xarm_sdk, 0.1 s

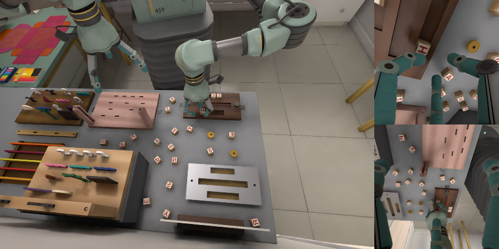R 380 -201 280, 0 0 -100, -77 64 0, 142, tips 0 -82 147, 71 41 147, -71 41 147. L 437 35 64, 16 6 -99, 75 65 16, 38, tips 0 27 147, 23 -14 146, -23 -14 146. Base. Camera 812 -42 640, -49 3 -87, 18 98 -7
right.set_servo_cartesian([380.1, -200.8, 279.8, 179.8, 0.2, -130.1])
right.set_gripper_position(850)
right.move_thumb(0.0, -81.8, 146.7)
right.move_index(70.7, 40.8, 146.7)
right.move_middle(-70.7, 40.8, 146.7)
left.set_servo_cartesian([437.3, 35.1, 64.2, 170.8, 3.3, 130.5])
left.set_gripper_position(230)
left.move_thumb(0.0, 27.4, 146.6)
left.move_index(23.2, -14.2, 146.4)
left.move_middle(-23.2, -13.6, 146.3)
base.move(0.0, 0.0, 0.0)

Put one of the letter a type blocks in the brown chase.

right.set_servo_cartesian([380.0, -200.9, 279.7, 179.8, 0.1, -130.1])
left.set_servo_cartesian([451.5, 19.2, 64.1, 167.8, 7.1, 105.2])
left.move_thumb(0.0, 27.7, 146.6)
left.move_index(23.1, -14.1, 146.5)
left.move_middle(-23.3, -14.1, 146.4)
base.move(0.1, 0.1, 0.0)
